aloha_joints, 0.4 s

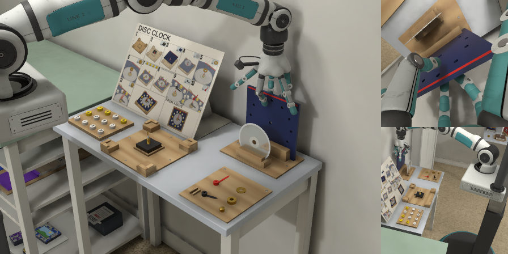R joints 11 70 44 0 66 -21, 781 -140 178, 0 0 -100, 99 16 0, 30, tips 0 -23 147, 113 -37 129, 14 19 147, -14 19 146, -111 -36 131. Torso joints 787. Base. Camera -260 -1207 923, 50 71 -49, 81 -58 -1
[0.194, 1.224, 0.760, 0.004, 1.153, -0.358, 0.19, 0.000, -0.023, 0.147, 0.113, -0.037, 0.129, 0.014, 0.019, 0.147, -0.014, 0.019, 0.146, -0.111, -0.036, 0.131, 0.787, 0.000, 0.000, 0.000]

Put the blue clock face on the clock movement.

[0.194, 1.225, 0.758, 0.004, 1.152, -0.358, 0.14, 0.000, -0.018, 0.147, 0.113, -0.037, 0.129, 0.011, 0.015, 0.147, -0.011, 0.015, 0.146, -0.113, -0.037, 0.129, 0.787, 0.000, 0.000, 0.000]
